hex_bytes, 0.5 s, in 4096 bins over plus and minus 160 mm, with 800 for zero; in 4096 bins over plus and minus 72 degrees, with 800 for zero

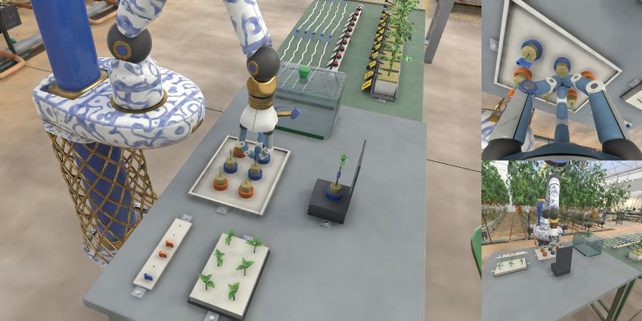R 57 633 777, -1 100 0, -35 -1 -94, 3, tips 0 -9 146, 9 5 146, -8 5 146. Base. Camera 719, 2 65 76, 100 -3 0

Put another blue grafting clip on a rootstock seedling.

802800810800800800F108007AC82186683C82B78F833828800800800
